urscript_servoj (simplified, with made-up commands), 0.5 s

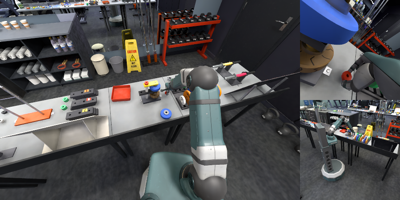R joints -14 48 95 0 0, 672 165 813, 0 0 -100, 97 24 0, 14, tips 15 27 124, 15 67 125, 7 45 63. Torso joints 599. Base. Head 11 53. Camera 13 188 1543, 60 12 -79, 19 -98 0
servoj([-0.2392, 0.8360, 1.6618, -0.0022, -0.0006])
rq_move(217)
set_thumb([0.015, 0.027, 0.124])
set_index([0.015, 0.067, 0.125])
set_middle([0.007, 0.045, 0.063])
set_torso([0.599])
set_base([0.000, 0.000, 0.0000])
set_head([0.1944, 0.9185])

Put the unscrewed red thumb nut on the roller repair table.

servoj([-0.2378, 0.8666, 1.6538, -0.0265, -0.0004])
rq_move(206)
set_thumb([0.015, 0.023, 0.124])
set_index([0.015, 0.071, 0.125])
set_base([0.000, 0.000, -0.0002])
